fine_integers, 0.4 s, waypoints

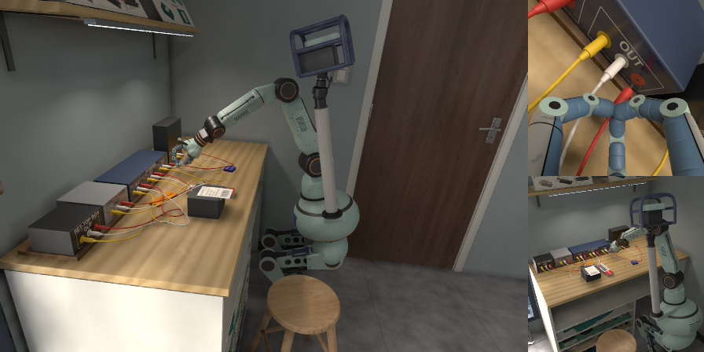R 614 147 44, 68 9 -73, 29 -95 15, 1, tips 0 -10 133, 4 3 130, -8 6 133. Base. Camera 155 1435 569, 4 -92 -39, -99 -7 7
61433,14749,4366,28467,5042,11495,56,0,-963,13306,436,258,12999,-802,621,13349,0,0,0

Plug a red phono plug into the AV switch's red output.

62666,14686,4405,28467,4885,11429,0,0,124,12502,-469,-257,12276,588,-308,12132,3,4,2
